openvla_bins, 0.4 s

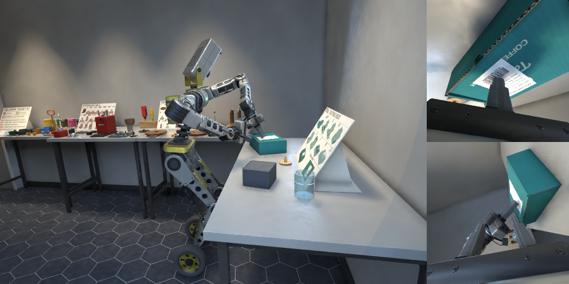R 200 -67 1363, 67 -14 73, -5 97 23, 50. L 296 -38 1507, 49 87 -2, 75 -41 52, 0. Base. Camera 418, -6 -97 -23

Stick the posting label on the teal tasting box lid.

128 128 128 128 128 128 116 118 83 129 128 128 128 32 128 128 128
